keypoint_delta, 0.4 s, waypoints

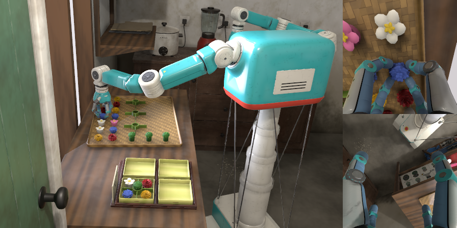R 363 512 1851, 0 100 0, -94 0 -33, 126, tips 0 -73 123, 72 0 123, 0 72 123, -72 0 123. L -298 766 1571, 0 100 2, -77 1 -64, 32, tips 0 22 124, 24 0 123, 0 -23 124, -22 0 124. Base. Camera 792, 2 43 90, 100 -5 0

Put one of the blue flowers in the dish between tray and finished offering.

R500500500 L505461486513500511489501488t500496499i498500499m500505498r503500498
